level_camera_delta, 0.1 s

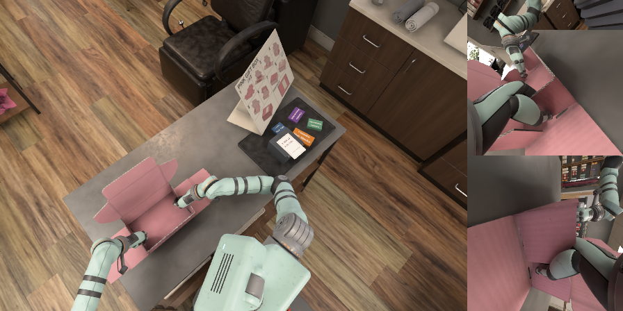R -178 1221 427, -47 76 45, -70 -1 -72, 0, tips 13 35 104, 17 45 105, 7 45 105. L -307 1220 243, -2 100 2, -69 0 -72, 0, tips 9 -36 103, 17 -43 104, 1 -46 106. Base. Camera 1252, 4 89 46, 100 -4 0

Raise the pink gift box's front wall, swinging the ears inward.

R500507500502500502500t505533480i498479488m497489494 L500506499500500501500t509469481i499519489m503514492 B500500500
